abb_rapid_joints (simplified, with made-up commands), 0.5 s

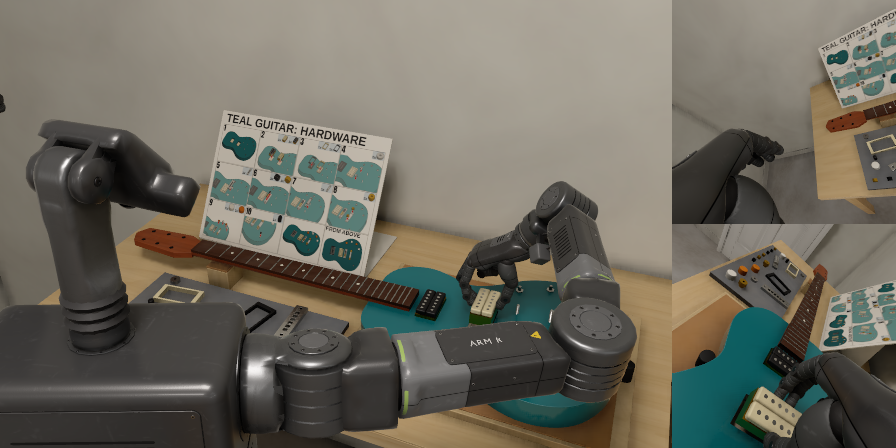R joints 84 84 -74 77 123 -83 -74, 422 -505 97, 1 0 -100, 42 91 0, 32, tips 15 24 124, 24 71 125, 6 71 125, -10 43 56, -22 42 51. L joints 137 51 -67 95 95 -115 46, 389 267 460, 1 -1 -100, -100 0 -1, 96, tips 15 12 123, 21 -106 124, 4 -106 125, -13 -107 122, -28 -104 102. Torso joints 231. Base. Camera -529 -264 817, 86 2 -51, 1 -100 -2
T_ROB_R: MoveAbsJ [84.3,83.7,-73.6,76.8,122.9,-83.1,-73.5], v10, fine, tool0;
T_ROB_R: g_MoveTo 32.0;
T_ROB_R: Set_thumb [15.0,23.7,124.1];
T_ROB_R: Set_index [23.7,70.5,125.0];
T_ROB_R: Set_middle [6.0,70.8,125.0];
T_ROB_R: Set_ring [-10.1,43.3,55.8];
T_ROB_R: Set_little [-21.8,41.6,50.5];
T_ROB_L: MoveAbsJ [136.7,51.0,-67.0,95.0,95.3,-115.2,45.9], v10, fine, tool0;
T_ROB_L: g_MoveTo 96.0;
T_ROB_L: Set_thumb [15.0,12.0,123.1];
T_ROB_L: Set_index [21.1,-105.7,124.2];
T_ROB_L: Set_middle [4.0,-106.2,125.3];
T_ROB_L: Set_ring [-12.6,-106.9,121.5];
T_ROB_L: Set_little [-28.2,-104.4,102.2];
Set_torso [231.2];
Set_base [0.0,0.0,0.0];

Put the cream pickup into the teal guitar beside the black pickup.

T_ROB_R: MoveAbsJ [83.3,83.9,-74.0,77.3,123.1,-81.7,-74.0], v20, fine, tool0;
T_ROB_R: g_MoveTo 17.0;
T_ROB_R: Set_thumb [16.2,42.5,119.6];
T_ROB_R: Set_index [22.4,59.9,123.0];
T_ROB_R: Set_middle [6.3,62.0,122.4];
T_ROB_R: Set_ring [-10.4,42.8,56.0];
T_ROB_R: Set_little [-21.4,41.6,50.5];
Set_base [0.1,0.1,0.0];
